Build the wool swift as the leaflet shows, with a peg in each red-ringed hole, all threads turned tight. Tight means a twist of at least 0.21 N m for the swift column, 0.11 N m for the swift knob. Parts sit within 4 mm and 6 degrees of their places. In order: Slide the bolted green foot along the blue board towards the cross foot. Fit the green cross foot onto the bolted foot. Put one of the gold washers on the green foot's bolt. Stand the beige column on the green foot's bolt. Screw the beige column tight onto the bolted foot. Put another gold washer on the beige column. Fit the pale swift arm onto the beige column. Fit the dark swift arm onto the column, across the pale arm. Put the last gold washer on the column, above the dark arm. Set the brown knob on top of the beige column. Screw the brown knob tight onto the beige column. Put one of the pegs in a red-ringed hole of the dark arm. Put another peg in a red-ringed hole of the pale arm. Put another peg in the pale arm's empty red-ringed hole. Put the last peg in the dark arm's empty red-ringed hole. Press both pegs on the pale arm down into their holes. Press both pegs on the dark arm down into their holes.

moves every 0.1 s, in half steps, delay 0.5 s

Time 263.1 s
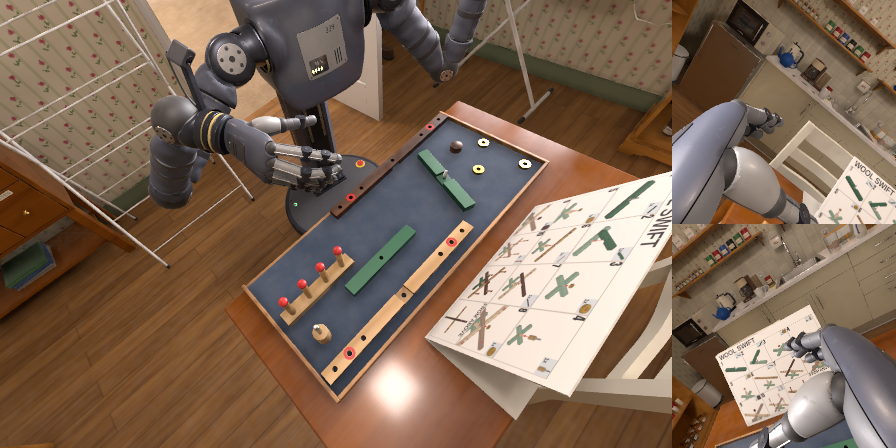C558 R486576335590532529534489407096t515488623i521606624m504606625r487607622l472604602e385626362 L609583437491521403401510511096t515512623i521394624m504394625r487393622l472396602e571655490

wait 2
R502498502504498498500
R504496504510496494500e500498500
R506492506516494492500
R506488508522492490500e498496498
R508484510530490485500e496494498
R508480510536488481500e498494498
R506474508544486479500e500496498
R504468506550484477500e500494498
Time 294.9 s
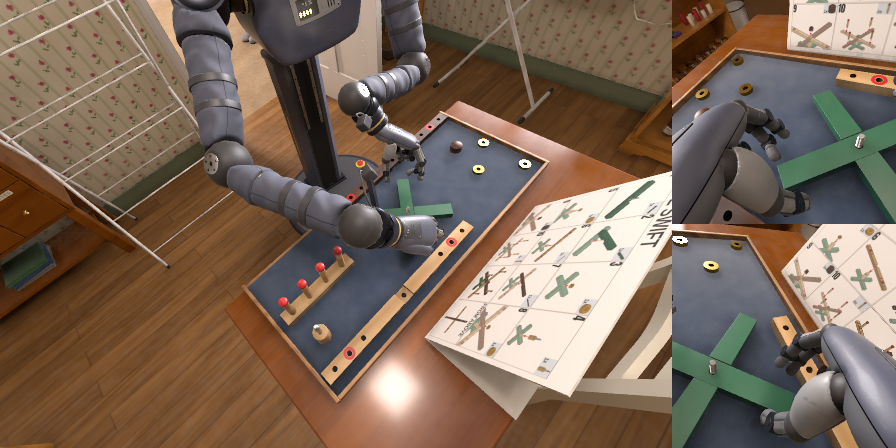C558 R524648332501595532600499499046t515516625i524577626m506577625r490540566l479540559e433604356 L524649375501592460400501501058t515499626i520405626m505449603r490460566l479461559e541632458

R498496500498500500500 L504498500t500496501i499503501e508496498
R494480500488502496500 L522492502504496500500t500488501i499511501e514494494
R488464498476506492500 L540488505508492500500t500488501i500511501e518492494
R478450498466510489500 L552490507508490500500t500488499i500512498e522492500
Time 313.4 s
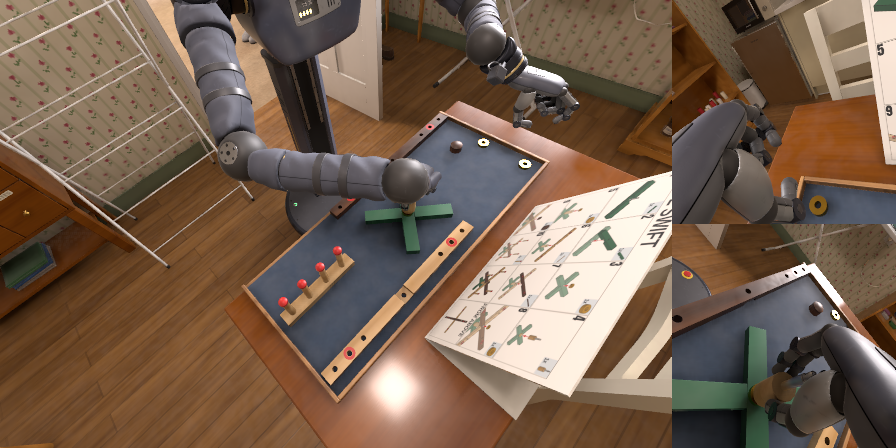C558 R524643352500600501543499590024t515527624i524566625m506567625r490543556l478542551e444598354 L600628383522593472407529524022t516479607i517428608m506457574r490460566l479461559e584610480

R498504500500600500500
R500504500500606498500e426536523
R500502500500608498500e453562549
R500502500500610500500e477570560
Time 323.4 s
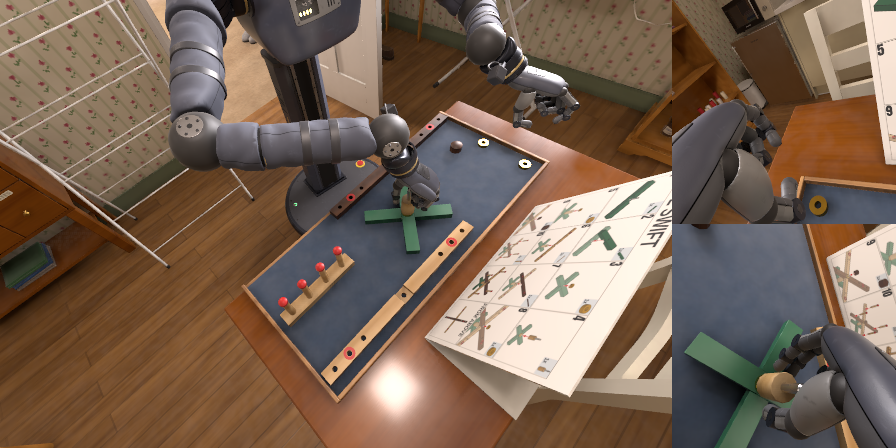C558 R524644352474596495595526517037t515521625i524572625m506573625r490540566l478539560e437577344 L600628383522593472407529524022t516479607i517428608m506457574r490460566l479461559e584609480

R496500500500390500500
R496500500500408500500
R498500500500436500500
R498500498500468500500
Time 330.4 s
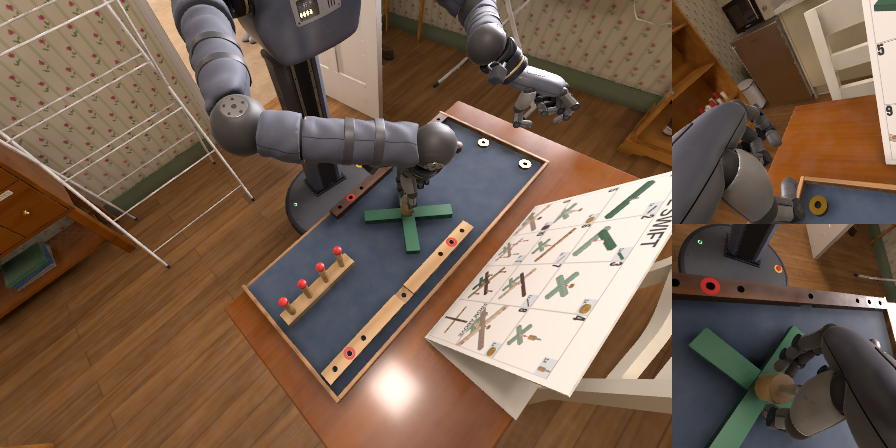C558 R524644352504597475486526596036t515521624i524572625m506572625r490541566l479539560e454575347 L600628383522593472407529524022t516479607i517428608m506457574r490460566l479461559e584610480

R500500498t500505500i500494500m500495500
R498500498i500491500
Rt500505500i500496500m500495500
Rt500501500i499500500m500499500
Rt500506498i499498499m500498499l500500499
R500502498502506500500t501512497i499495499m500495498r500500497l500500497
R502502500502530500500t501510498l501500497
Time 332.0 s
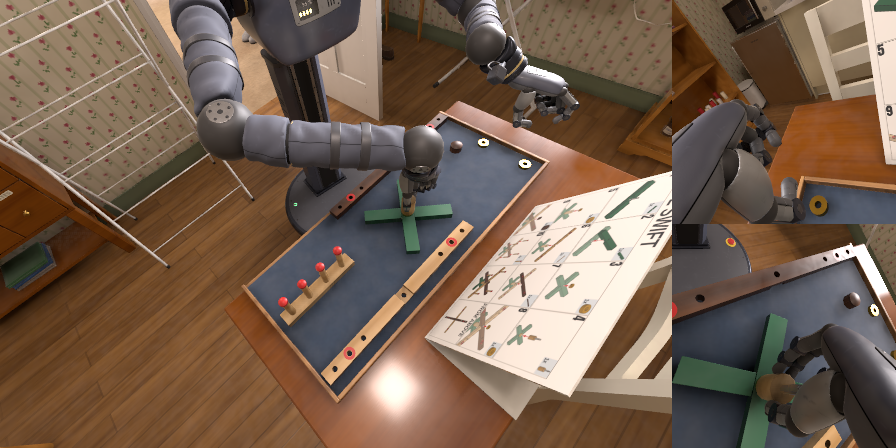C558 R524644352487597478549526583027t515526624i524568625m507569625r490541561l479540555e444575345 L600628383522593472407529524022t516479607i517428608m506457574r490460566l479461559e584610480

R498502496500600500500i499493499r499501499l500501499
R498502494500602500500
R498502496500606500500
R496502496500610500500
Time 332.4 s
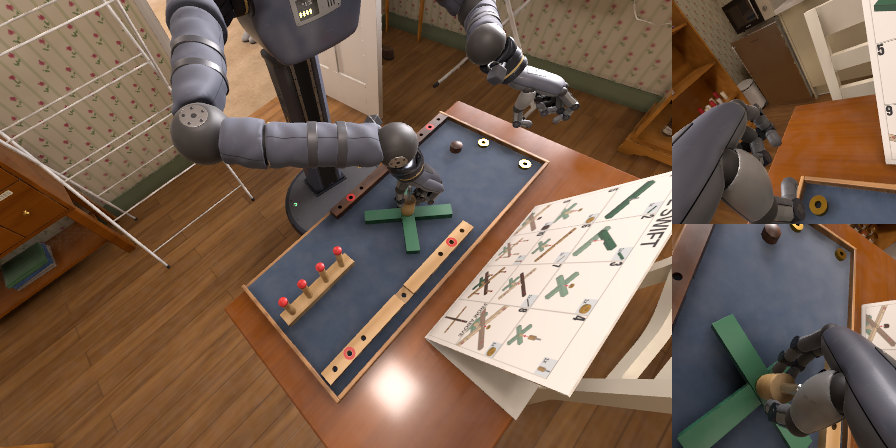C558 R524644352475597492591526533027t515526624i524568625m506569625r490541558l479540553e438574343 L600628383522593472407529524022t516479607i517428608m506457574r490460566l479461559e584610480

R496504496500614502500e532518509
R496504496500614502500
R494502498500614502500
R494502500500616502500e548524517
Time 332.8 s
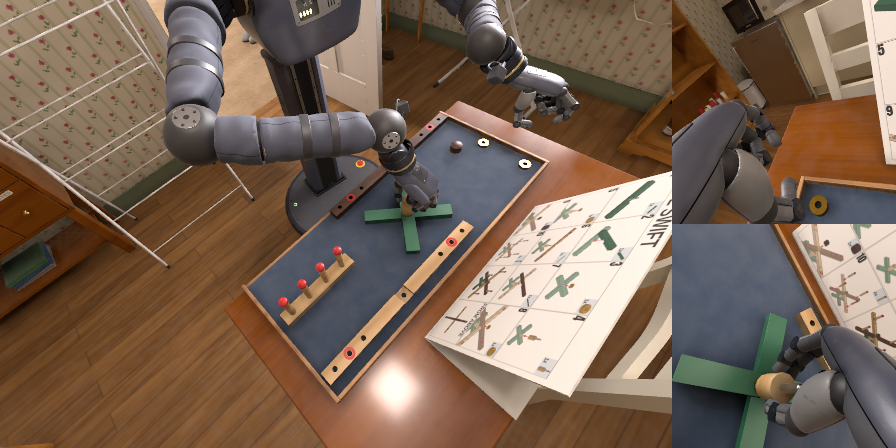C558 R524644352476597510589526462027t516526624i524568625m506569625r490542556l478542551e436574343 L600628383522593472407529524022t516479607i517428608m506457574r490460566l479461559e584610480

R494504500502616502500
R496502500502614500500
R496502502500608500500e540528523
R496502504500592502500
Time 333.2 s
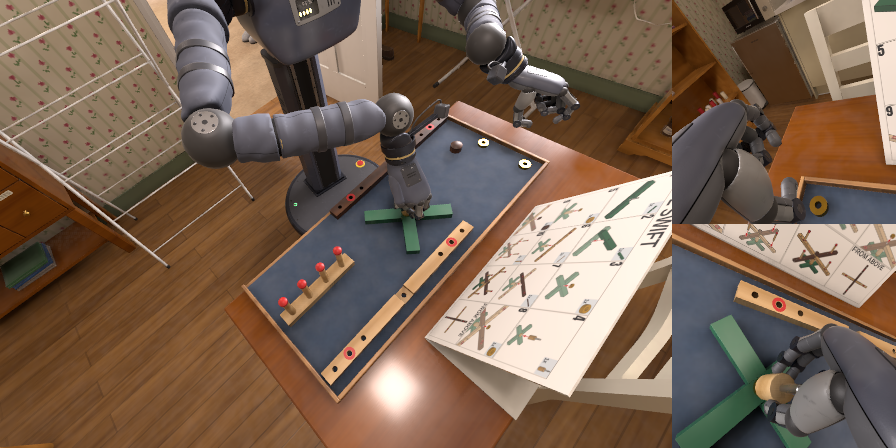C558 R524644352495597525522525406026t515526624i524567625m506568625r490542556l478542551e444580346 L600628383522593472407529524022t516479607i517428608m506457574r490460566l479461559e584609480

R498502502502568502500
R498502502502536500500
hold
hold
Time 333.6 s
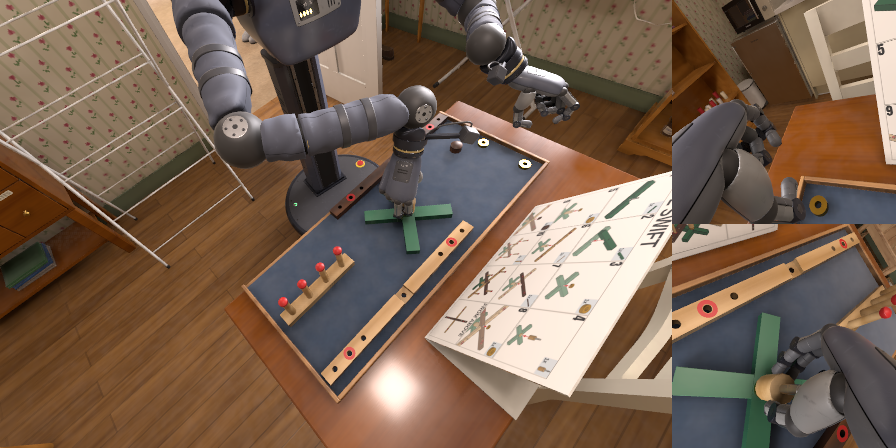C558 R524644351514597522451526417026t515526624i524567625m506568625r490542556l478542551e451585349 L600628383522593472407529524022t516479607i517428608m506457574r490460566l479461559e584610480

R500502500
Rt501509498i499496499m500497499
R500500500t500502500i500499500m500499500
R500500500502490500500t500499500i500501500m500501500
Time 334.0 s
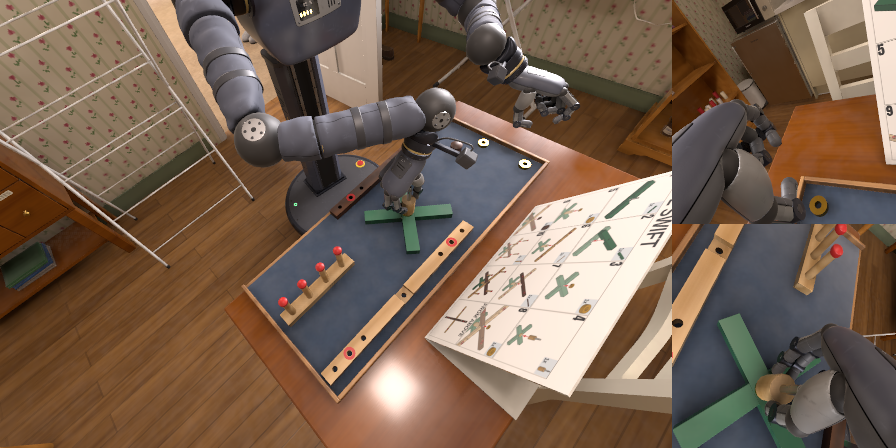C558 R524645352522597512416525451026t515526624i524567625m506568625r490542556l478542551e456589353 L600628383522593472407529524022t516479607i517428608m506457574r490460566l479461559e584610480

R500500498502466500500t500498500i500503500m500503500
R502500498502438498500t500497500i500504500m500504500
R502498500500410498500t500497500i500504500m500504500e470472479
R502498498500394498500i500503500m500502500r500499502l500499501
R504500498500390500500r500500504l500498504e460466477
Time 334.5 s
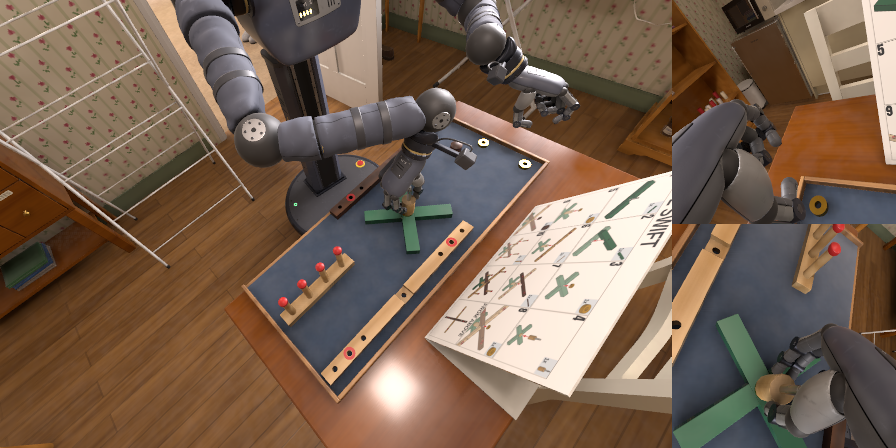C558 R524645352522597513417525451028t515524625i524567625m506568625r490542556l478542551e456589353 L600628383522593472407529524022t516479607i517428608m506457574r490460566l479461559e584610480

R504500500500388500500r500499503l501497504
R504498500500388500500r500499506l501499505
R504500502500388500500e458476485
R504500504500388498500m501501500r500500504l500500503
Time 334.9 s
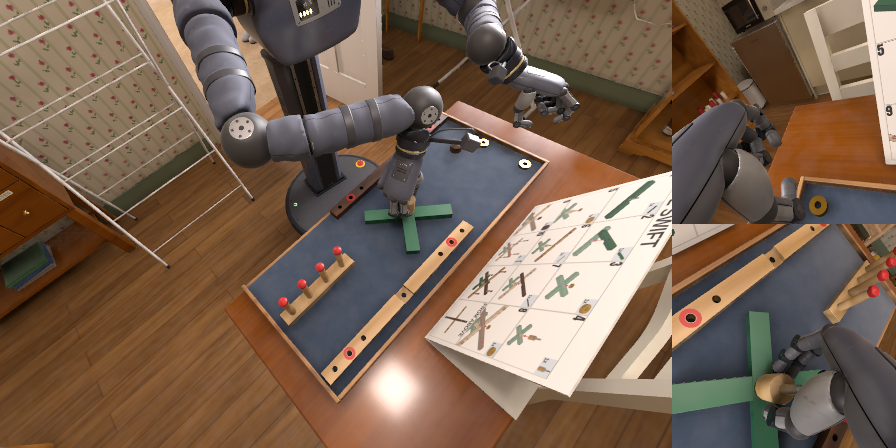C558 R524644352513597523453526416036t515521625i524572625m506572625r490542556l478542551e452585350 L600628383522593472407529524022t516479607i517428608m506457574r490460566l479461559e584610480

R502498504502388498500r500500502
R502500504502390500500r500500502l500500502e476480492
R502500502500394500500e488472492
R500500502500398498500
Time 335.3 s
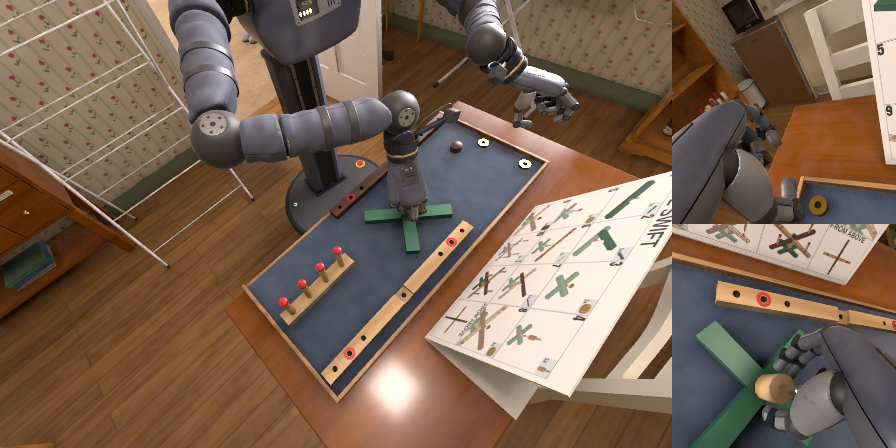C558 R524645352488597524541526413037t515520625i524573625m506572625r490540563l479539557e441578345 L600628383522593472407529524022t516479607i517428608m506457574r490460566l479461559e584609480

R500498504500402498500
R500498504500402500500
R500500504500402500500e524502504
R498500502500398500500
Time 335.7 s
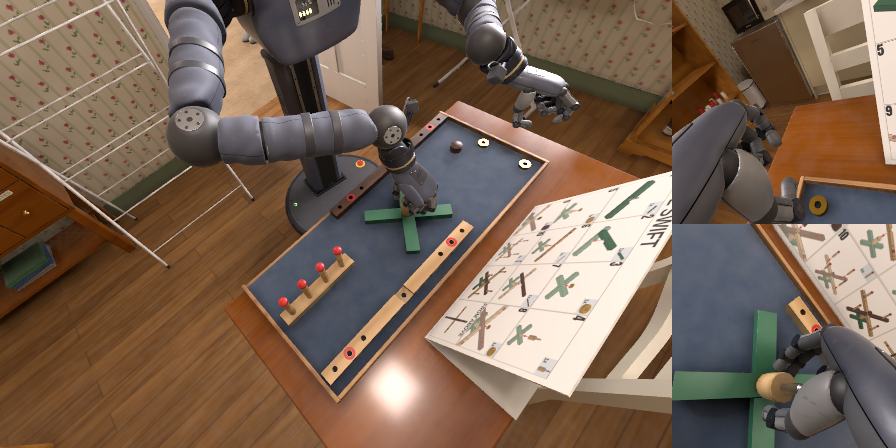C558 R524645352475596511589527462038t515520625i524573625m507573625r490540565l478539559e437575343 L600628383522593472407529524022t516479607i517428608m506457574r490460566l479461559e584609480

R498500502500392500500
R496500504502388498500
R496500502502386498500e550506513
R496500500500396500500
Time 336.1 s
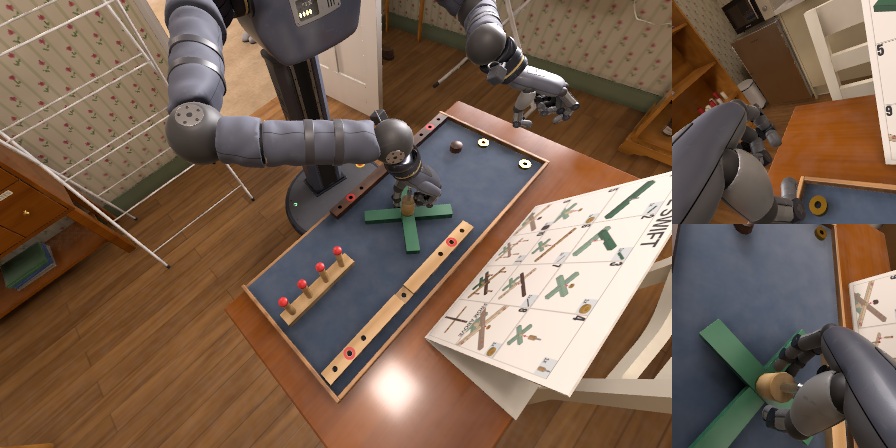C558 R524644352475596491591526532038t515520625i524573625m507573625r490540566l478539560e438573343 L600628383522593472407529524022t516479607i517428608m506457574r490460566l479461559e584610480

R498500500498416500500
R498500500500444500500
R498498500500474500500
hold
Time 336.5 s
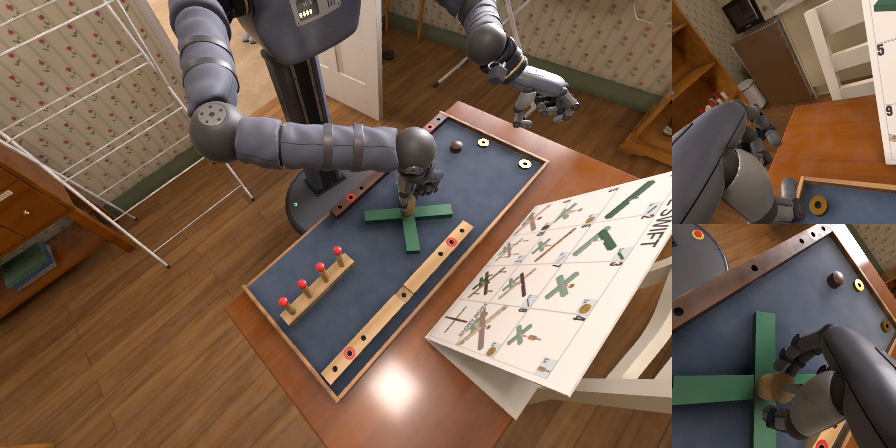C558 R524645352489597477540525588038t515520625i524573625m507573625r490540566l478539560e445575345 L600628383522593472407529524022t516479607i517428608m506457574r490460566l479461559e584610480

R500500500
hold
Rt500506500i499495500m500492500
Rm500490500
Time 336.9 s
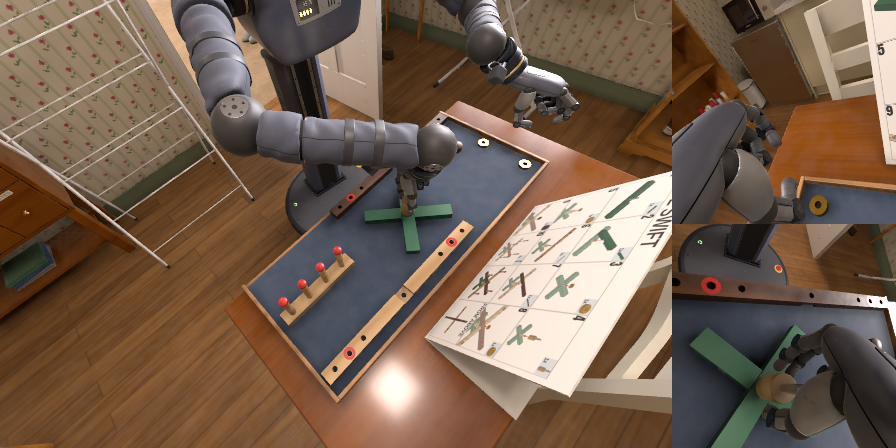C558 R524645352503597475489525596038t515520625i524573625m507573625r490540566l478539560e454575347 L600628383522593472407529524022t516479607i517428608m506457574r490460566l479461559e584609480

Rt500506500i500495500m500495500
Rt500501500m500501500
Rt500506498i500498499m499497498
R500502498t501511497i499496499m499494498r500500497l501500497
R500502498498516500500m500493498e494494496
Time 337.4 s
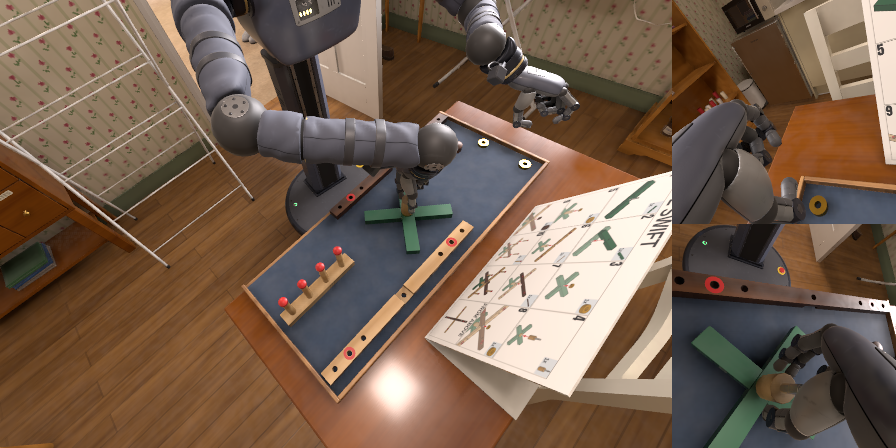C558 R524644352503597475488526596035t515521625i524572625m507571625r490540566l478539560e454575347 L600628383522593472407529524022t516479607i517428608m506457574r490460566l479461559e584609480

R502502500498542500500i499495499r500500497
R502504500500570500500t501511498m500493498r500500497l501501498
R502504498500594500500t501509498l501501498e456502489
R504502496500606500500t501511497r500500497l500500498
R502502496498612500500t501513497i499495499m500493498r500500497l500500498
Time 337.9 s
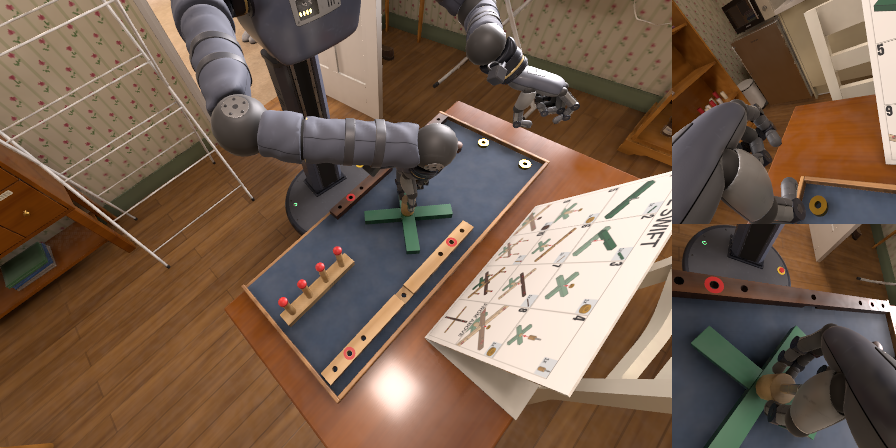C558 R524645352503597475488525596027t515526624i524568625m506569625r490540565l478539559e454575347 L600628383522593472407529524022t516479607i517428608m506457574r490460566l479461559e584609480

R502502496498610500500t501514497i499494499m500492498l500500498e458486489
R502502494500602500500r500501497l500501498
R500502494500598500500l500501498
R498504494500598500500i499494498
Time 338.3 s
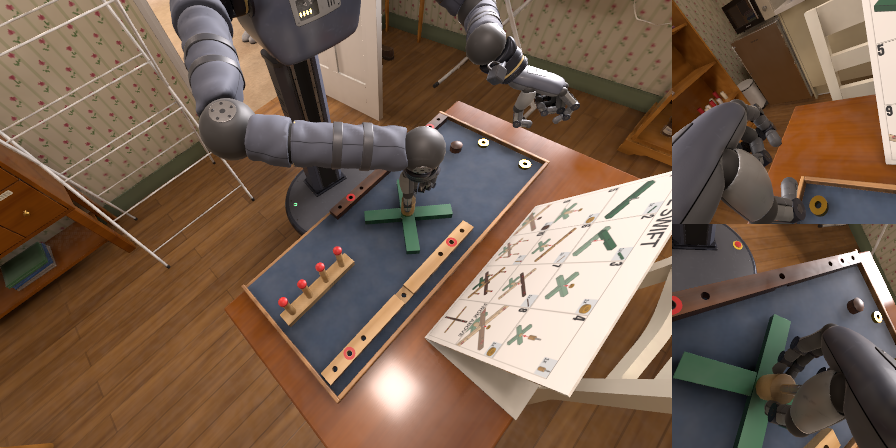C558 R524645352490597476534526590027t515526624i524568625m506568625r490540561l479540555e448575346 L600628383522593471407529524022t516479607i517428608m506457574r490460566l479461559e584609480

R498504496500598500500
R498504496500600502500r500501499l500501499
R496504496500604502500
R496504496500610502500
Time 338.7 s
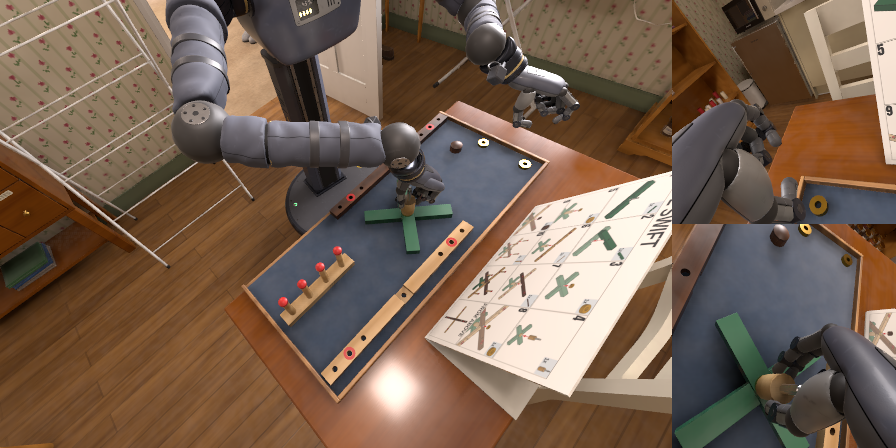C558 R525645352476597490589526538027t515526624i524568625m507568625r490541558l478540553e439573343 L600628383522593472407529524022t516479607i517428608m506457574r490460566l479461559e584609480

R494504496500612502500
R494502498500612502500
R494504498500612502500e542522513
R494504500500612502500t502512497i499495499m499493498r499501500
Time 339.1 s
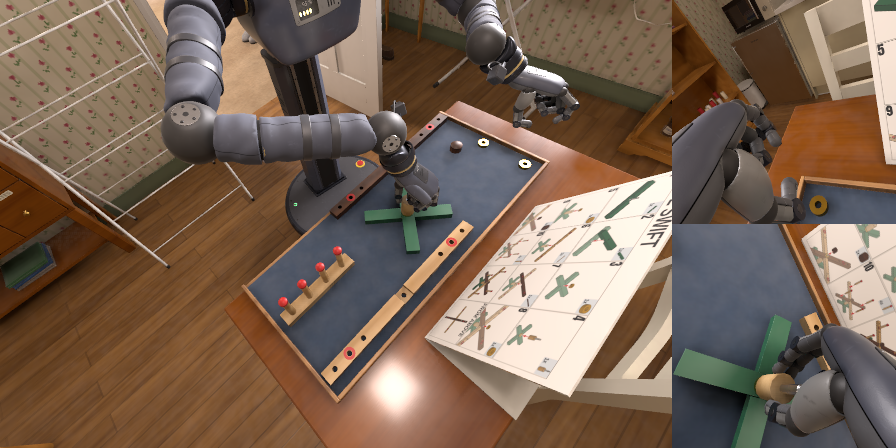C558 R525645352477597511588526460027t515526624i524567625m507568625r490542556l478542551e437573343 L600628383522593472407529524022t516479607i517428608m506457574r490460566l479461559e584609480

R494502500502612502500t502514496e548526519
R494502502502612502500i499495499m500493497
R494502502502612502500e542528523
R496502504502598502500
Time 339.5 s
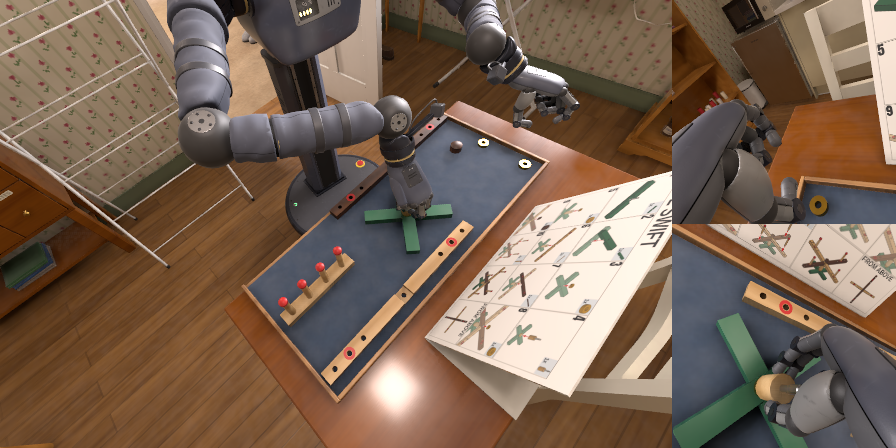C558 R524645351493597525530526408027t515526624i524567625m507568625r490542556l478542551e443579345 L600628383522593472407529524022t516479607i517428608m506457574r490460566l479461559e584609480

R498502504500576502500
R498502502500546500500
Rt501513497m499493498
Rt502514497
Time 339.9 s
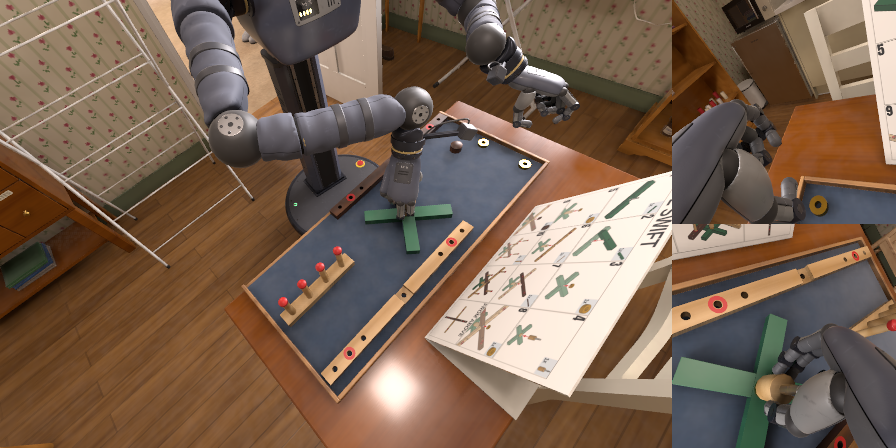C558 R524645351511597523461526412027t515526624i523567625m506568625r489543556l478542551e450583349 L600628383522593472407529524022t516479607i517428608m506457574r490460566l479461559e584610480

Rt502515496
Rt501513497m500494498
R500500500t500505499i500498500m500498500
Rt500499500i500501500m500501500
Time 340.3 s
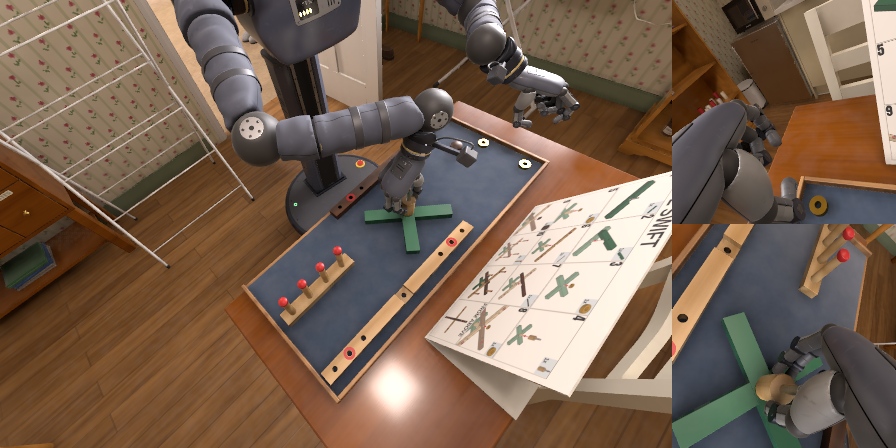C558 R524645352522597514419525447027t515526624i523567625m507568625r489543556l478542551e456588352 L600628383522593472407529524022t516479607i517428608m506457574r490460566l479461559e584609480

R500498500500478500500t500498500i500502500m500502500
R502498500500452500500t500497500i500503500m500503500
R502500498500426500500t500497500i500503500m500503500e478474480
R502500498500404500500t500498500
R504498498500394500500r500498502l500499501
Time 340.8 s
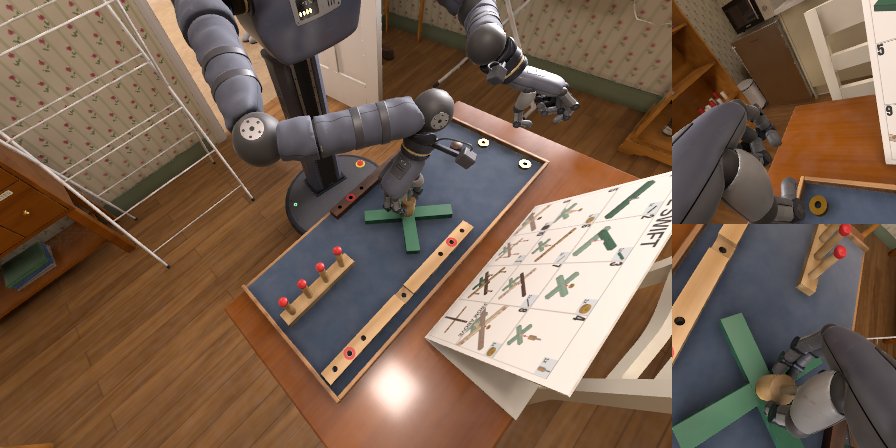C558 R524645351522597514418526448027t515525624i523567625m506568625r489543556l478542551e456588352 L600628383522593472407529524022t516479607i517428608m506457574r490460566l479461559e584609480

R504498500500394500500i500501500m500501500r500499504l501498505e456470479
R504500500502394500500r501497505l501499504
R504500502502392500500i500501500m500501500r500499506l501498504
R502500502500392500500l501498503e460476487
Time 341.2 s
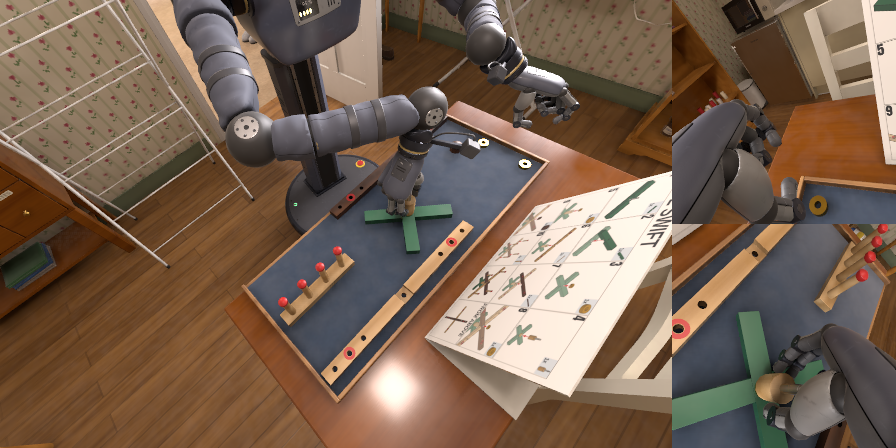C558 R524645352516597520439525425034t515522624i524571625m506571625r489543556l478542551e453585350 L600628383522593472407529524022t516479607i517428608m506457574r490460566l479461559e584610480

R502500502500394500500r500501503l501498503
R502498502500394498500r500500502l500500502
R502500504500394498500r500500502e478480492
R500500504500396500500l500501501
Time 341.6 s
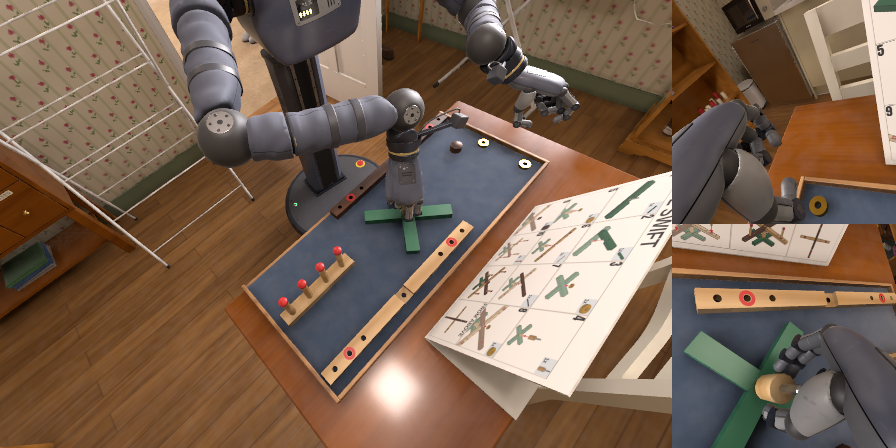C558 R524645351496597526512526404036t515521624i524572625m506572625r490541560l478540554e445579346 L600628383522593472407529524022t516479607i517428608m506457574r490460566l479461559e584610480

R500500502500400500500e502480496
R500500504502402500500
R500498502500402500500l500500501
R498500504500400500500
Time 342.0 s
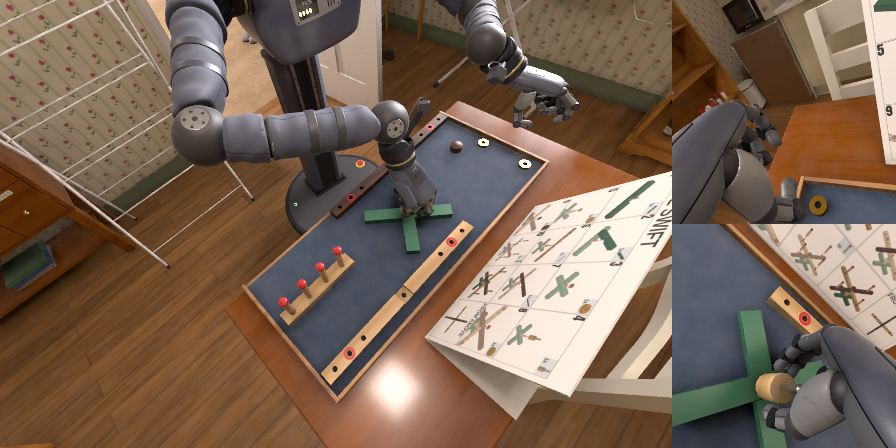C558 R524645352479597515577526442037t515521624i524573625m506573625r490540565l479538558e437575343 L600628383522593472407529524022t516479607i517428608m506457574r490460566l479461559e584609480

R498500504500396500500
R498500504500394500500e538510509
R498500502500392500500
R496500502500400500500
